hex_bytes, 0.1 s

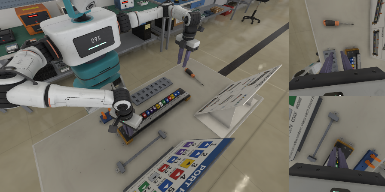R -81 599 275, 1 100 0, -87 1 50, 8. L 232 497 692, 0 100 0, 61 0 -79, 32. Base. Camera 679, -1 76 65, 100 1 0

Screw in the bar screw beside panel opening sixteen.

80B80380080280097FD19800800800800800800C01800800800
